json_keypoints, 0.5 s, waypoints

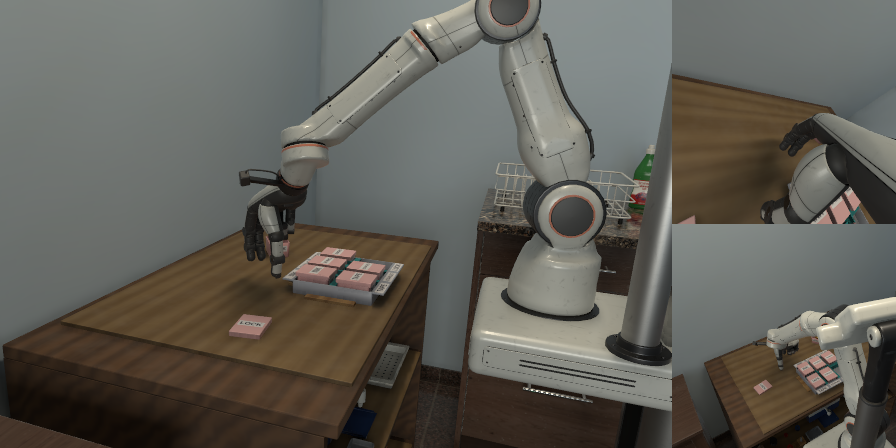R 635 11 93, 0 0 -100, 74 -68 0, 94, tips 21 9 177, 34 124 178, 9 124 178, -14 57 93, -30 55 84. Base. Camera 153 1012 459, 30 -92 -25, -95 -32 4
{"arm": {"points": [635.0, 11.2, 212.6, 593.4, 49.5, 92.4, 677.4, -27.5, 92.8], "thumb": [21.3, 8.6, 176.8], "index": [33.7, 123.7, 177.8], "middle": [8.9, 124.1, 177.9], "ring": [-14.1, 56.9, 93.4], "little": [-30.4, 55.4, 84.4]}, "base": [0.0, 0.0, 0.000]}

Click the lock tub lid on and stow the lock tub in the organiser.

{"arm": {"points": [586.8, 146.5, 210.3, 572.6, 201.9, 90.3, 599.3, 91.0, 90.3], "thumb": [21.3, 8.5, 176.8], "index": [33.7, 123.9, 177.8], "middle": [8.8, 124.6, 178.0], "ring": [-14.2, 57.1, 92.7], "little": [-29.7, 55.8, 83.6]}}
